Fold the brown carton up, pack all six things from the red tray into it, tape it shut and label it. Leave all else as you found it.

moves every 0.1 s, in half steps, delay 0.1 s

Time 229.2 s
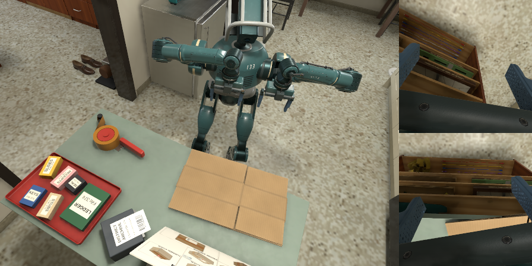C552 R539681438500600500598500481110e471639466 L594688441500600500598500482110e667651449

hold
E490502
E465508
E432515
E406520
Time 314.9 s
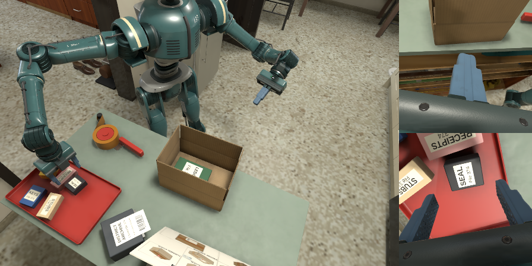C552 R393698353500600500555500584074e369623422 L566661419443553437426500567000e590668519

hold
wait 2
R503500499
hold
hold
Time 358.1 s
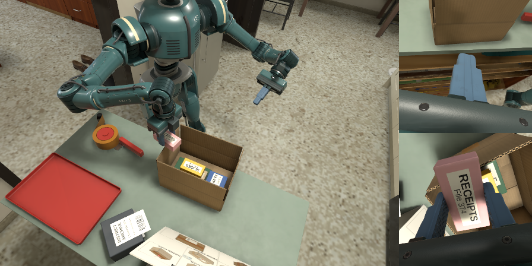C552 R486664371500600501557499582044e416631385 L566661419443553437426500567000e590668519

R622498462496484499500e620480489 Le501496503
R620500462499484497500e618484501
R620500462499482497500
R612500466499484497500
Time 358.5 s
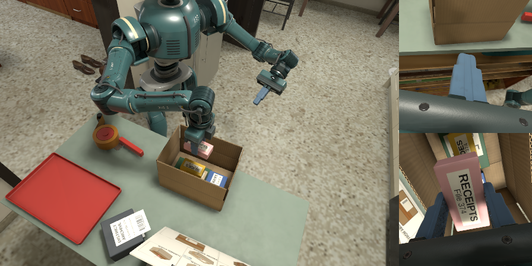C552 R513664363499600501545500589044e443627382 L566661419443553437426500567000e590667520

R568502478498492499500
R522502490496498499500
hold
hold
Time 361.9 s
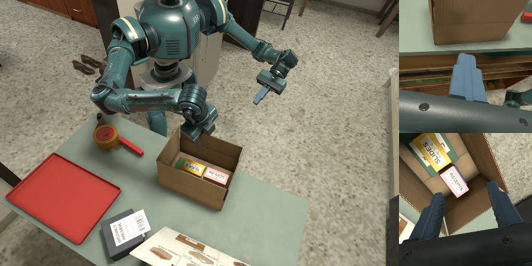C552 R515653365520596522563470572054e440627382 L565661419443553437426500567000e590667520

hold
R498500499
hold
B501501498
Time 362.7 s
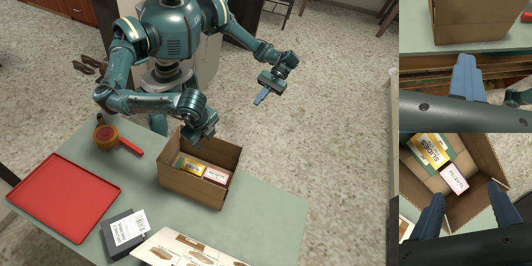C552 R515653363521595523565469569054e441627383 L566661418442553438427500568000e592667518

B507514482
B508516478
B509518475
B511520472
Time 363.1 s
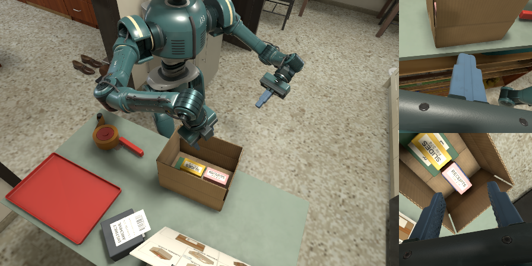C552 R514653363522595522569469566054e441627387 L567661415438553442431500572000e599667513

B512522470
B513525467
B514527464
B515528462
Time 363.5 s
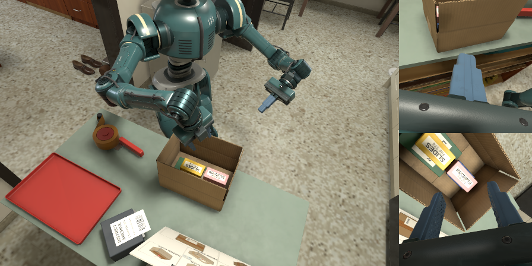C552 R511653362524595519575469559054e441627392 L569661408433553448438500579000e610667504

B516529460
B517531457
B517533455
B518534454
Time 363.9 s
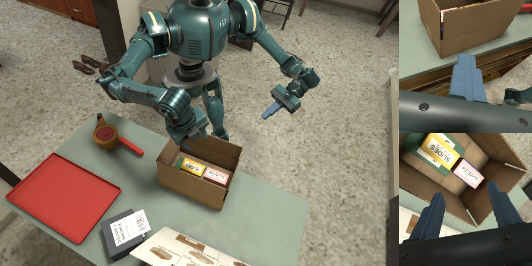C552 R507653361526595516581469549054e441627400 L571661400427553456449500586000e623667489

B519535453
B520536451
B520536449
B520537449
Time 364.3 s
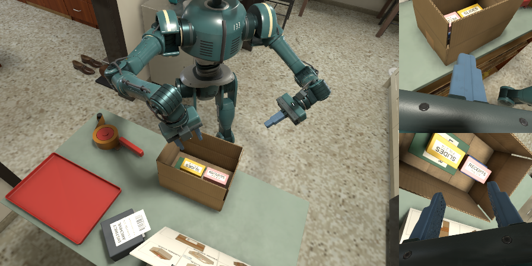C552 R503653361528595512588469536054e443627409 L572661389421553468462500592000e636667470

B521537449
B521538448
B521538448
B521538447
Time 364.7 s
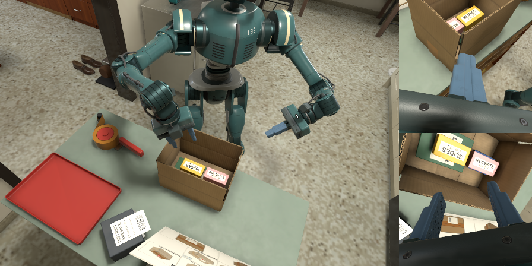C552 R498653361530595507593469522054e447627418 L570661378417553481477500597000e647667448

B521538448
B520538448
B520537450
B520536450
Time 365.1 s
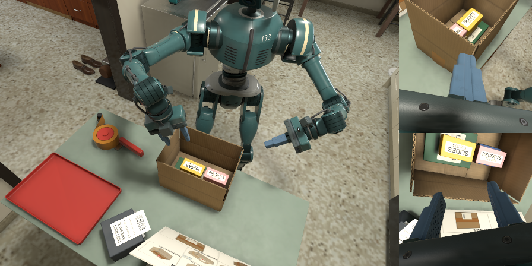C552 R493653362531595502595469507054e452627427 L567661367415553494493500600000e654667423

B519535452
B518534453
B518533454
B518532456
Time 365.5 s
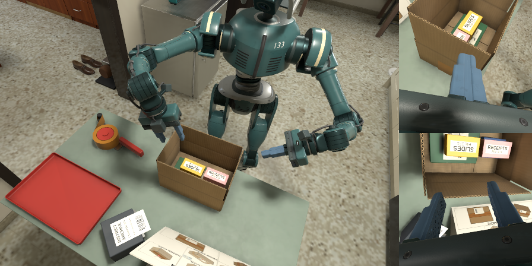C552 R488653364531595498595469492054e458627434 L563661358415553507508500600000e657667400

B517531458
B515529461
B514527463
B514526465
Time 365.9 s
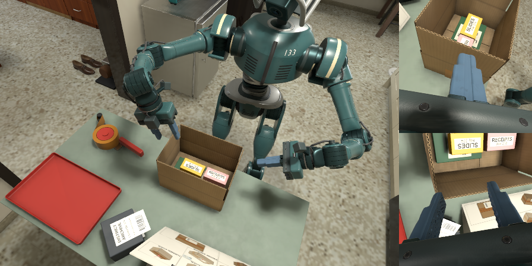C552 R485653365530595494593469480054e464627439 L558661350417553518521500598000e657667379

B513524467
B511522470
B510520473
B509517477
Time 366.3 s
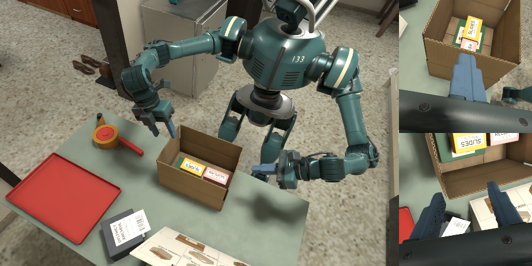C552 R482653367529595491590469470054e469627443 L553661344419553527531500595000e655667364

B508515480
B506513483
B505510486
B504508489
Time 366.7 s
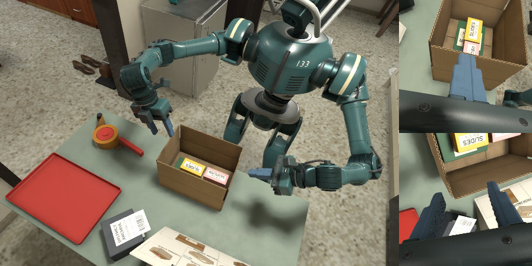C552 R481653368529595489588469465054e472627445 L550661341421553532537500593000e653667354

B503505493
B501503497
hold
hold
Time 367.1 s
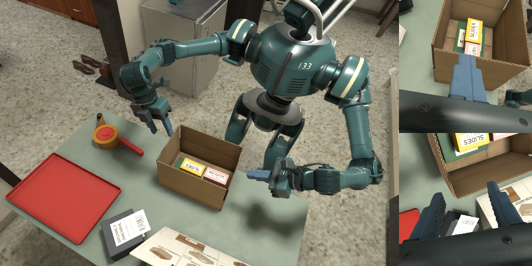C552 R480653369529595488587469462054e474627445 L549661340422553534540500592000e652667350

hold
hold
hold
hold
R522540501500500500540 L501536511
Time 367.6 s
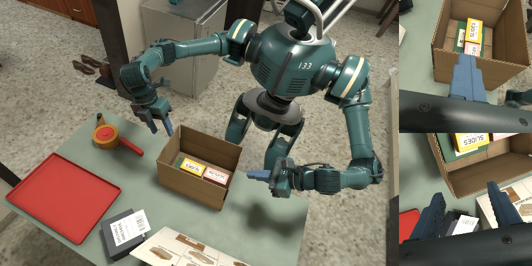C552 R481653369529595488587469463054e474627445 L549661340422553534539500592000e652667350

R538582504500500500540 L499572522
R528602503500500500540 L494586518
R510596500500500500540 L493578510
R503560500500500500534 L494550505
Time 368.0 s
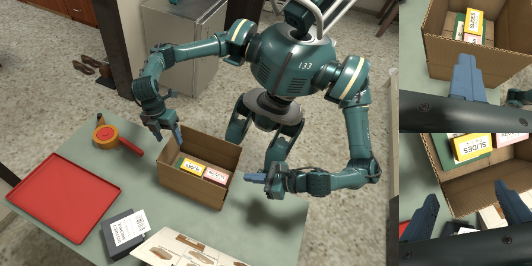C552 R486668370528595488588469463076e473635449 L549673343422553534539500592000e655673354

R500518500 L499516502
R500500500
hold
hold
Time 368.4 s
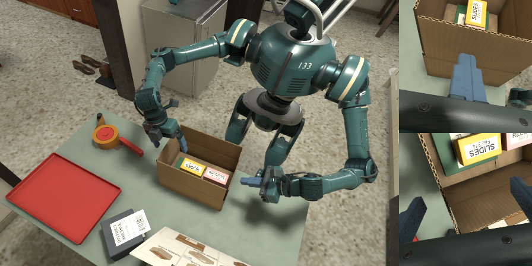C552 R486675370528595488588469463110e473639450 L548680344422553534539500592000e655675356

hold
R522500491 L481500508
R541500483 L462500516
R542502482 L457500517
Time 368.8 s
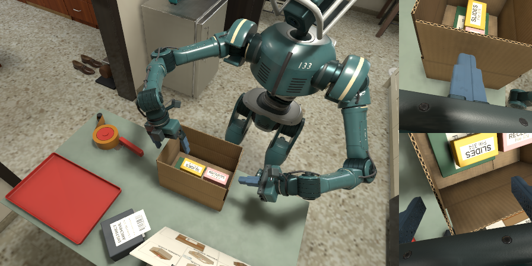C552 R490675368528595488588469463110e473639449 L545680345422553534539500592000e654676356

R535502484e505496486 L461500515
R537506485 L461506518
R537510485 L461510518
R534516486 L465516516
